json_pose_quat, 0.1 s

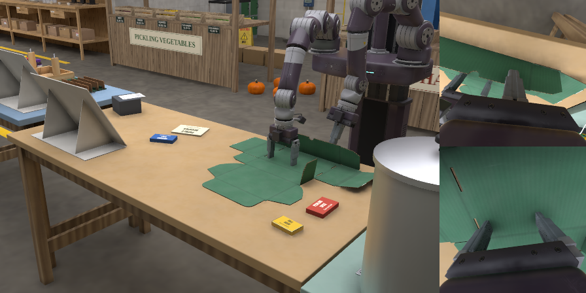R 528 -43 15, 0 0 -100, 0 100 0, 93. L 400 85 75, 35 -11 -93, 0 99 -11, 0. Base. Camera 1794 865 662, -67 -65 -36, -69 72 0
{"right": {"position": [0.528, -0.043, 0.015], "rotation": [0.002, 0.002, 1.000, 0.000], "gripper": 0.093}, "left": {"position": [0.400, 0.085, 0.075], "rotation": [0.179, -0.009, 0.982, -0.056], "gripper": 0.000}, "base": [0.000, 0.000, 0.000]}

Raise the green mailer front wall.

{"right": {"position": [0.525, -0.045, 0.004], "rotation": [0.000, -0.004, 1.000, 0.001], "gripper": 0.094}, "left": {"position": [0.365, 0.109, 0.099], "rotation": [0.143, -0.007, 0.989, -0.038]}}
